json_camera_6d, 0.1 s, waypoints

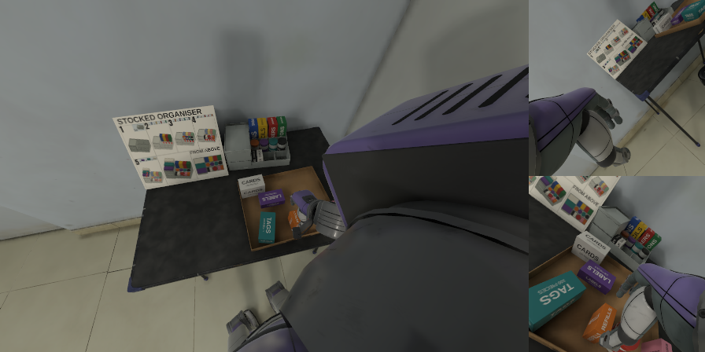R 111 126 598, -1 57 82, -25 -80 55, 43, tips 15 7 125, 15 86 126, 6 44 74, -10 40 66. L -467 470 325, -18 39 90, 2 92 -39, 40, tips 15 -19 124, 24 -74 125, 6 -75 125, -10 -40 66. Base. Head -35 55. Camera 1417, 0 -57 -82
{"right": {"position": [0.111, 0.126, 0.598], "rotation": [-0.969, 0.198, -0.146, -0.246, -0.799, 0.549], "gripper": 0.043, "thumb": [0.015, 0.007, 0.125], "index": [0.015, 0.086, 0.126], "middle": [0.006, 0.044, 0.074], "ring": [-0.010, 0.040, 0.066]}, "left": {"position": [-0.467, 0.470, 0.325], "rotation": [0.983, 0.051, 0.174, 0.022, 0.921, -0.389], "gripper": 0.040, "thumb": [0.015, -0.019, 0.124], "index": [0.024, -0.074, 0.125], "middle": [0.006, -0.075, 0.125], "ring": [-0.010, -0.040, 0.066]}, "base": [0.000, 0.000, 0.000], "head": [-0.610, 0.961]}

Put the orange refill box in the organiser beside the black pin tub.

{"right": {"position": [0.111, 0.147, 0.628], "rotation": [-0.966, 0.213, -0.150, -0.260, -0.791, 0.553], "gripper": 0.043, "thumb": [0.015, 0.007, 0.125], "index": [0.015, 0.087, 0.126], "middle": [0.006, 0.044, 0.074], "ring": [-0.010, 0.040, 0.065]}, "left": {"position": [-0.467, 0.470, 0.325], "rotation": [0.984, 0.049, 0.173, 0.022, 0.922, -0.387], "gripper": 0.040, "thumb": [0.015, -0.020, 0.124], "index": [0.023, -0.075, 0.125], "middle": [0.006, -0.076, 0.125], "ring": [-0.010, -0.040, 0.066]}, "base": [0.000, 0.000, 0.000], "head": [-0.601, 0.958]}
